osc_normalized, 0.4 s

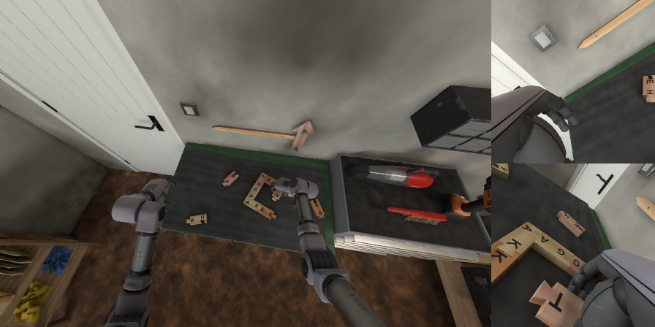R 504 -188 934, 0 0 -100, 57 82 0, 40, tips 15 19 124, 23 73 125, 5 73 125, -12 43 56, -28 40 51. L 429 329 1151, 0 0 -100, -100 0 0, 66, tips 15 -6 124, 24 -87 125, 5 -87 125, -11 -40 66, -27 -38 59. Base. Head 0 63. Camera 223 0 1846, 45 0 -89, 0 -100 0

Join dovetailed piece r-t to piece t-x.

[-0.020, -0.210, 0.077, 0.001, 0.006, -0.655, 0.48, 0.000, 0.000, 0.000, 0.000, 0.000, 0.000, 0.000, 0.000, 0.000, 0.000, 0.000, 0.000, 0.000, 0.000, 0.000, 0.000, 0.000, 0.000, 0.000, 0.000, 0.000, -0.37, 0.000, 0.000, 0.000, 0.000, 0.000, 0.000, 0.000, 0.000, 0.000, 0.000, 0.000, 0.000, 0.000, 0.000, 0.000, 0.000, 0.000, 0.000, 0.000, 0.000]
